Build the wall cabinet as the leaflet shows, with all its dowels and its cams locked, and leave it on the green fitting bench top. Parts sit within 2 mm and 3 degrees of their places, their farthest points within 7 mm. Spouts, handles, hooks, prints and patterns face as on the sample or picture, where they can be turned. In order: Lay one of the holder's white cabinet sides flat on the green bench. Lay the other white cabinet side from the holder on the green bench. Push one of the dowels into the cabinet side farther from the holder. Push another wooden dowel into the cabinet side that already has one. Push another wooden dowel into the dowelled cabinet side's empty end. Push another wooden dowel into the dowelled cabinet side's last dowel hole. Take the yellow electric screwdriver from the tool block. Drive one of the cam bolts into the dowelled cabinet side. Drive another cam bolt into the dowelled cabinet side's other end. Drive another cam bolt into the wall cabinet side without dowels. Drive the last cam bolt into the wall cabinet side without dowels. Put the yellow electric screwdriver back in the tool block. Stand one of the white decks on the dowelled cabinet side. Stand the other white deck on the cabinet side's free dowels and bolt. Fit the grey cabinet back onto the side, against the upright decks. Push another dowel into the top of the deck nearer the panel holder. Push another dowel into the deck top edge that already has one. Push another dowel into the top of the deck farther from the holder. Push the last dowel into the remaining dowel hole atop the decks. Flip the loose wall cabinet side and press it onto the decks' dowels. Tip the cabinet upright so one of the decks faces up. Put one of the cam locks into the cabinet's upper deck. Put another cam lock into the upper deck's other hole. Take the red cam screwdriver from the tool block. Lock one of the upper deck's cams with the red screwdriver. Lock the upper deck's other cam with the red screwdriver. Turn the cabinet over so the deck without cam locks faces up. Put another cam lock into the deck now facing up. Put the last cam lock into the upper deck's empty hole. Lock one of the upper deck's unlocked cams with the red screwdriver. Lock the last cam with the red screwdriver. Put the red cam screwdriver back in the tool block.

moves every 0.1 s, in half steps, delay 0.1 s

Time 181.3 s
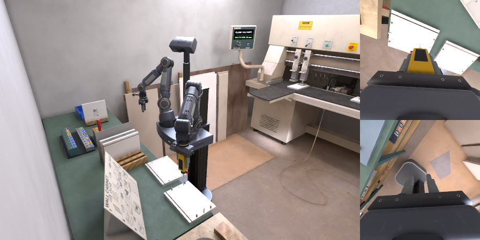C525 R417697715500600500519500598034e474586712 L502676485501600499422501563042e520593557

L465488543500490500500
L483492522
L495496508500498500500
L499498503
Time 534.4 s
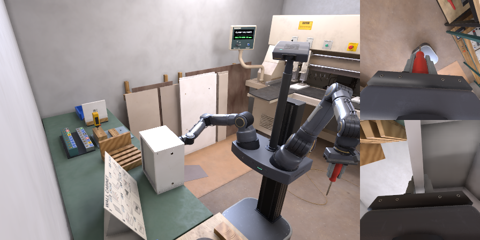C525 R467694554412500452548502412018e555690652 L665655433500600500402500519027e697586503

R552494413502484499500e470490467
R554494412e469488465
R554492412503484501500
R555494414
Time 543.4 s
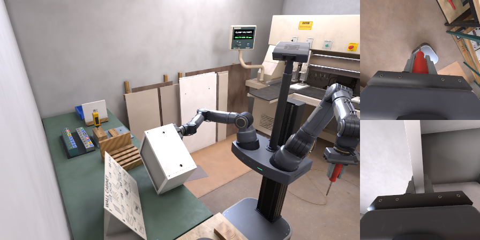C525 R469669544416500446547549427018e547675647 L665655433500600500402500519027e697586504

R465572562468502480500
R470574554471502480500
R472578550471502480500
R475578539472500482500
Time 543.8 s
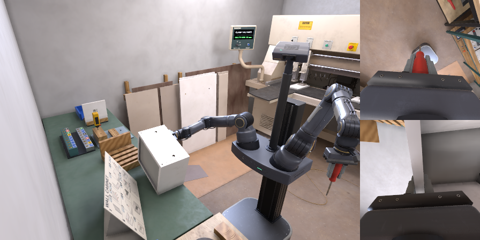C525 R460686559415499447552521417018e556695651 L665655433500600500402500519027e697586504

R484562512479498485500
R494542483486498490500
R504518446494496494500
R509504424499492498500
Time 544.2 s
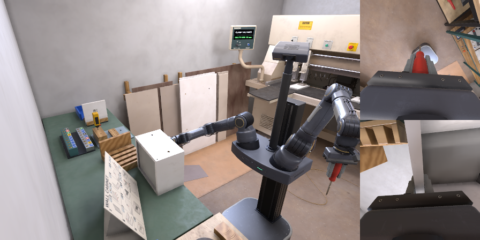C525 R456700562415500447553501415018e562708648 L665655433500600500402500519027e697586504

R512500436501492502500
R509502461500494500500
hold
hold
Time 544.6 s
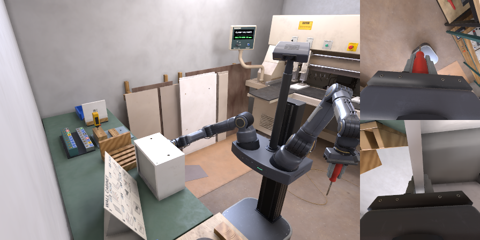C525 R457701554416500446554500416018e559711642 L666655433500600500402500519027e697586504

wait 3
R504500488
R503500493500498500500
R502498499
R501498502500500500526
hold
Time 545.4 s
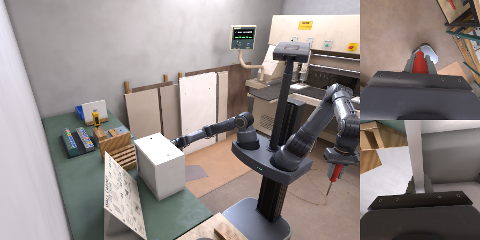C525 R456701554416500446554500416018e559711642 L666655433500600500402500519027e697586504

hold
hold
hold
hold
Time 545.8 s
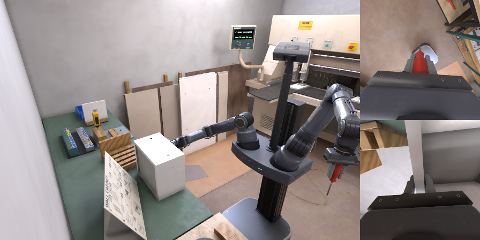C525 R456701554416500446554500416032e559711642 L666655432500600500402500519027e697586504

R504498502
R520498513
R539498525
R559498538501500502500
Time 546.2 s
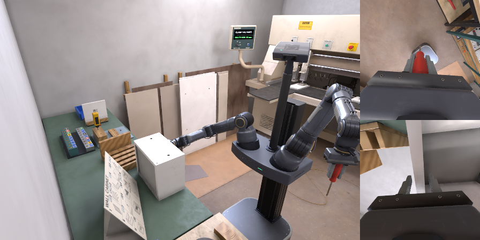C525 R458701555416500446554500416044e560711644 L666655432500600500402500519027e697586504

R571496545502498503480
R560496540510492505500
R546496528521484511500
R532496518534476517500
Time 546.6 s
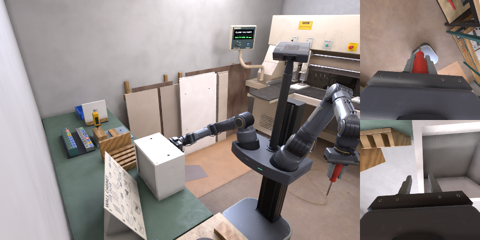C525 R471700564417501444556504417044e571710655 L666655432500600500402500519027e697586504

R526498515542472521500
R524502516545468524500
R526504515544466525500
R526508515545466526500
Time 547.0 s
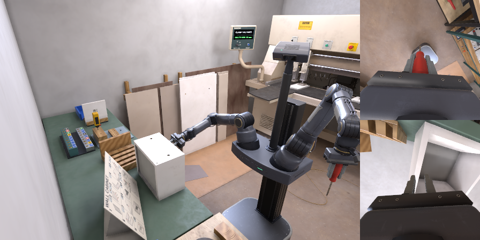C525 R477700567429508430568535436024e571691666 L666655432500600500402500519027e697586504

R526510515543466527500
R523514514543464527500
R522518517543464527500
R522518520541464528500
